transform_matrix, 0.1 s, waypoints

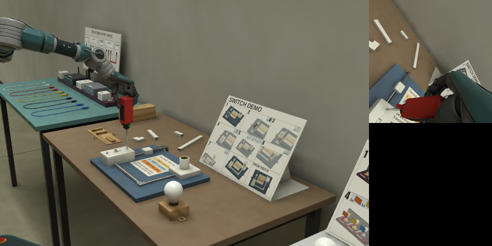R 203 -683 227, -18 -27 -95, 87 -49 -3, 36, tips 12 15 124, 23 65 125, 6 68 125, -10 43 56, -22 42 51. Base. Camera -1173 -1685 688, 84 45 -31, 47 -88 -1
matrix: 0.453 0.872 -0.183 0.203 0.830 -0.488 -0.271 -0.683 -0.326 -0.030 -0.945 0.227; gripper: 0.036; thumb: 0.012 0.015 0.124; index: 0.023 0.065 0.125; middle: 0.006 0.068 0.125; ring: -0.010 0.043 0.056; little: -0.022 0.042 0.051
base: 0.000 0.000 0.000

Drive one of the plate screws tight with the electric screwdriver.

matrix: 0.455 0.871 -0.184 0.202 0.830 -0.490 -0.267 -0.682 -0.322 -0.031 -0.946 0.220; gripper: 0.020; thumb: 0.020 0.065 0.104; index: 0.020 0.041 0.115; middle: 0.005 0.045 0.115; little: -0.022 0.042 0.050
